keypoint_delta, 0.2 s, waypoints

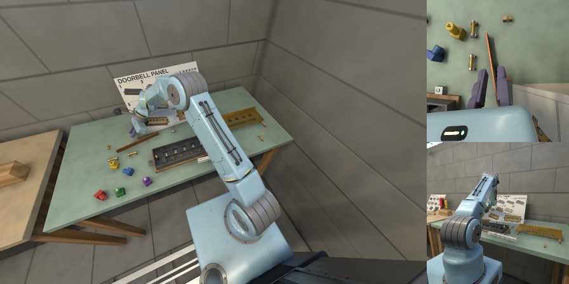R -413 539 479, -60 70 -39, -55 -1 83, 18. Base. Camera 613, 0 79 61, 100 0 0

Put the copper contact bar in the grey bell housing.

R513546491501499499501500499 B499501500
